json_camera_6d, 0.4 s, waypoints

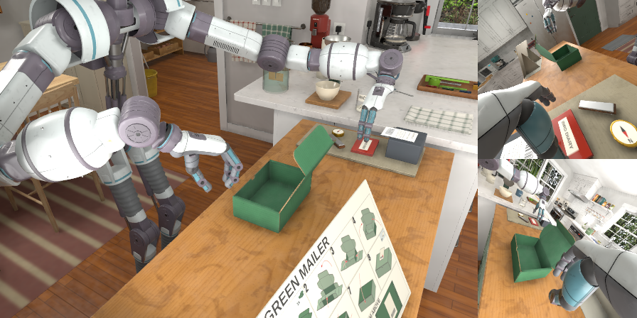R -55 55 911, 21 81 54, 94 -33 13, 30, tips 21 33 153, 30 83 154, 6 84 154. L 480 -114 1382, -1 87 50, 48 -44 76, 119, tips 21 20 148, 30 -136 150, 6 -136 151. Base. Camera 725, -2 -85 -52
{"right": {"position": [-0.055, 0.055, 0.911], "rotation": [-0.284, -0.478, 0.831, 0.936, -0.327, 0.131], "gripper": 0.030, "thumb": [0.021, 0.033, 0.153], "index": [0.030, 0.083, 0.154], "middle": [0.006, 0.084, 0.154]}, "left": {"position": [0.480, -0.114, 1.382], "rotation": [-0.877, -0.246, 0.413, 0.481, -0.437, 0.760], "gripper": 0.119, "thumb": [0.021, 0.020, 0.148], "index": [0.030, -0.136, 0.150], "middle": [0.006, -0.136, 0.151]}, "base": [0.000, 0.000, 0.000]}

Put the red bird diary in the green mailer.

{"right": {"position": [-0.055, 0.055, 0.911], "rotation": [-0.285, -0.476, 0.832, 0.935, -0.328, 0.133], "gripper": 0.030, "thumb": [0.021, 0.033, 0.153], "index": [0.030, 0.083, 0.154], "middle": [0.006, 0.084, 0.154]}, "left": {"position": [0.482, -0.107, 1.386], "rotation": [-0.877, -0.241, 0.415, 0.480, -0.444, 0.757], "gripper": 0.119, "thumb": [0.021, 0.022, 0.147], "index": [0.030, -0.137, 0.150], "middle": [0.006, -0.137, 0.150]}, "base": [0.000, 0.000, 0.000]}
